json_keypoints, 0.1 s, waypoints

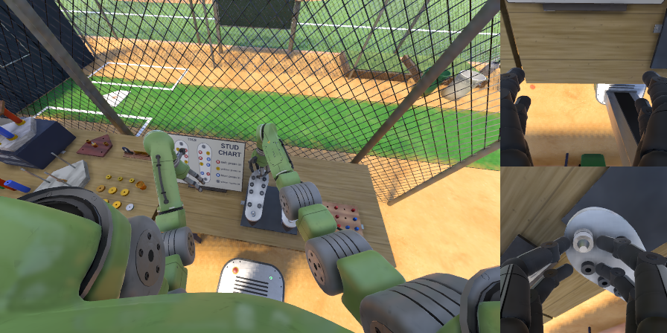R 569 56 193, -10 9 -99, -67 -74 0, 27, tips 18 -22 146, 18 22 146, -18 22 146, -18 -21 146. L 397 352 286, 0 0 -100, 0 -100 0, 126, tips 18 74 147, 18 -74 147, -18 -74 147, -18 74 147. Base. Camera 104 14 921, 56 10 -83, 18 -98 0
{"right": {"points": [581.9, 44.8, 312.3, 585.4, 73.3, 193.4, 553.5, 38.5, 193.5], "thumb": [18.2, -21.5, 146.4], "index": [18.4, 21.6, 146.2], "middle": [-18.4, 21.8, 146.4], "ring": [-18.4, -21.2, 146.1]}, "left": {"points": [396.9, 351.9, 405.5, 396.8, 278.9, 285.5, 396.9, 425.0, 285.6], "thumb": [18.4, 74.0, 146.6], "index": [18.4, -74.1, 146.5], "middle": [-18.4, -74.1, 146.5], "ring": [-18.4, 74.1, 146.5]}, "base": [0.0, 0.0, 0.000]}

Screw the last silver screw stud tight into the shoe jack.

{"right": {"points": [582.2, 44.8, 312.4, 576.9, 72.7, 193.5, 557.0, 30.4, 193.7], "thumb": [18.2, -21.9, 146.4], "index": [18.4, 21.9, 146.3], "middle": [-18.4, 21.5, 145.9], "ring": [-18.4, -21.5, 146.2]}, "left": {"points": [396.8, 350.9, 405.8, 396.7, 278.1, 285.7, 396.9, 424.2, 286.0]}, "base": [0.1, 0.4, 0.000]}
